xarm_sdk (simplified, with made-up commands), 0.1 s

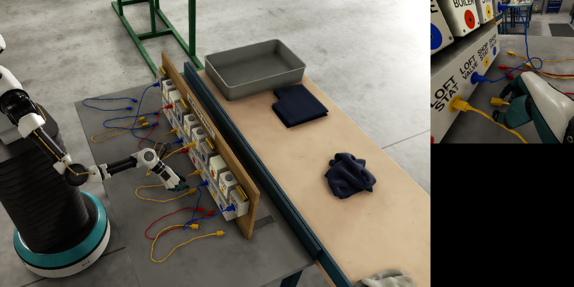R 462 -685 52, 62 -18 -77, -27 -96 0, 15, tips 15 26 124, 15 68 125, 6 44 74, -10 40 66, -22 39 60. Base. Camera -224 -1583 1506, 48 50 -72, 75 -66 4
arm.set_servo_cartesian([462.4, -685.4, 52.4, 179.7, -40.0, -15.5])
arm.set_gripper_position(134)
arm.move_thumb(14.8, 25.9, 124.5)
arm.move_index(15.3, 68.4, 125.5)
arm.move_middle(6.3, 43.6, 74.1)
arm.move_ring(-9.9, 40.2, 65.6)
arm.move_little(-21.5, 38.6, 59.8)
base.move(0.0, 0.0, 0.0)

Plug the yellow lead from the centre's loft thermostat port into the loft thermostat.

arm.set_servo_cartesian([464.2, -699.8, 34.6, 179.8, -39.9, -12.7])
arm.set_gripper_position(133)
arm.move_thumb(14.9, 25.9, 124.2)
arm.move_index(15.3, 68.5, 125.5)
arm.move_middle(6.3, 43.7, 74.3)
arm.move_ring(-10.0, 40.1, 65.5)
arm.move_little(-21.3, 38.7, 59.9)
base.move(0.3, 0.0, 0.0)
